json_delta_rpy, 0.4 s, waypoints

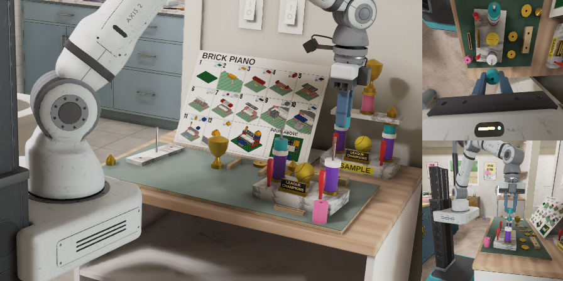R 533 -337 207, 1 0 -100, 98 20 1, 27. Base. Camera -814 -917 568, 79 54 -28, 57 -82 5

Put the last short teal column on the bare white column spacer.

{"arm": {"position": {"x": -2.6, "y": 10.7, "z": -14.2}, "grip": 0.22}, "base": {"forward": 0.1, "left": 0.0, "turn_left": 0.0}}
